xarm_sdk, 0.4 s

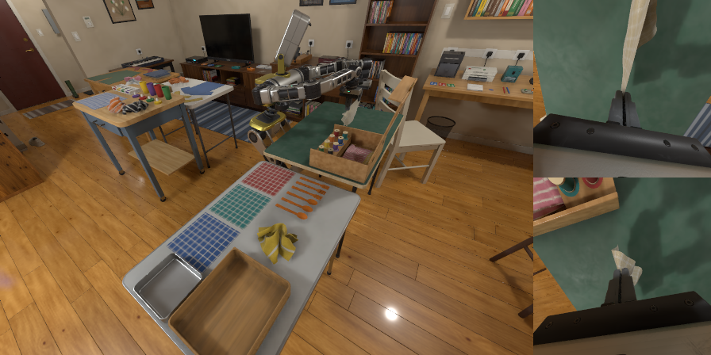R 433 126 164, 0 0 -100, -100 -2 0, 2. L 430 298 163, 0 0 -100, -100 -3 0, 2. Base. Camera 899 -1179 728, -52 57 -63, 78 63 -7
right.set_servo_cartesian([433.1, 126.0, 163.8, -179.9, 0.1, -89.1])
right.set_gripper_position(14)
left.set_servo_cartesian([430.1, 298.1, 162.5, 179.8, 0.1, -88.5])
left.set_gripper_position(16)
base.move(0.0, 0.0, 0.0)

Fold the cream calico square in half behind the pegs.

right.set_servo_cartesian([433.6, 125.5, 165.7, -179.9, 0.0, -89.1])
right.set_gripper_position(39)
left.set_servo_cartesian([430.2, 298.3, 163.4, 179.7, 0.2, -88.6])
left.set_gripper_position(32)
